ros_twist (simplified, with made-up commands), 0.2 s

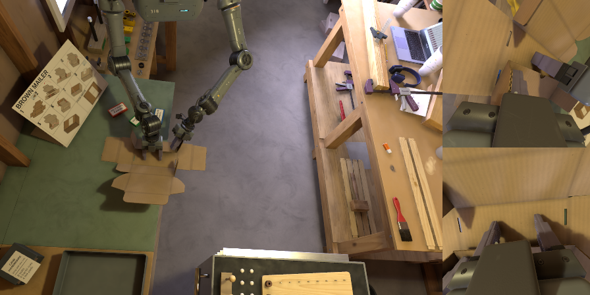R 627 -166 880, 37 -8 -93, -16 -99 2, 65. L 590 -59 890, 42 -57 -70, -10 -80 59, 0. Base. Camera 1220 -149 2238, -39 22 -89, 21 97 15

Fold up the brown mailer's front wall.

right_twist: {linear: {x: 0.000, y: 0.000, z: 0.000}, angular: {x: 0.00, y: 0.00, z: 0.00}}
right_gripper: {position: 0.065}
left_twist: {linear: {x: -0.041, y: 0.020, z: 0.113}, angular: {x: -0.34, y: 0.16, z: -0.17}}
left_gripper: {position: 0.000}
cmd_vel: {linear: {x: 0.000, y: 0.000}, angular: {z: 0.00}}
